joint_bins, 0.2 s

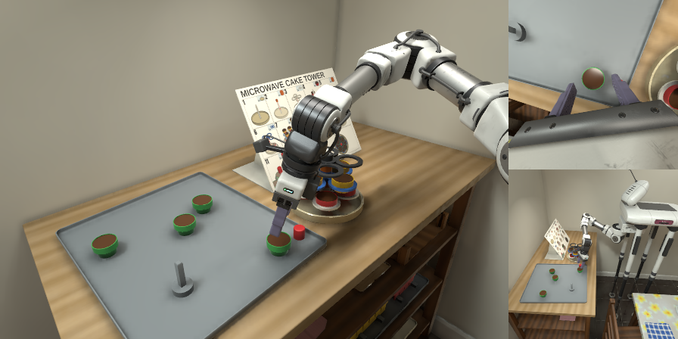R joints 33 105 -90 134 -93 75 73, 575 228 86, 23 14 -96, 51 -86 0, 66. Torso joints 633. Base. Camera 179 615 482, 69 -56 -46, -65 -76 -4

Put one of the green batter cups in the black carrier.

126 128 127 128 127 128 130 152 128 128 128 128
